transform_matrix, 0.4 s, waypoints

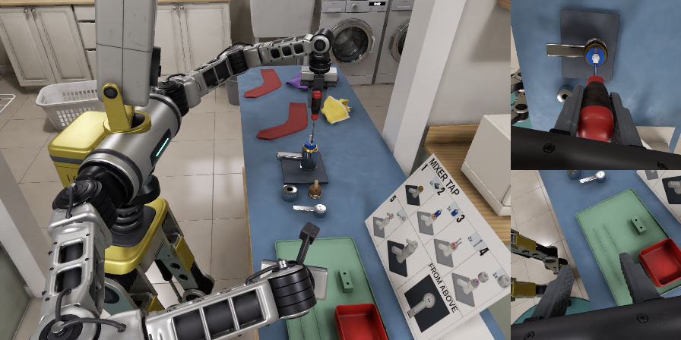R 448 -208 276, 0 71 -71, 100 0 1, 55. L 450 466 285, 1 1 -100, 100 6 1, 29. Base. Camera 456 -670 882, -14 77 -62, 98 18 0
right matrix: -0.006 1.000 0.004 0.448 0.709 0.001 0.705 -0.208 0.705 0.007 -0.709 0.276; gripper: 0.055
left matrix: -0.058 0.998 0.005 0.450 0.998 0.058 0.014 0.466 0.013 0.006 -1.000 0.285; gripper: 0.029
base: 0.000 0.000 0.000

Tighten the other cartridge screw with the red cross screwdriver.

right matrix: -0.006 1.000 0.005 0.448 0.708 0.001 0.707 -0.208 0.706 0.008 -0.708 0.276
left matrix: -0.165 0.986 0.007 0.450 0.986 0.165 0.011 0.466 0.009 0.009 -1.000 0.279; gripper: 0.019
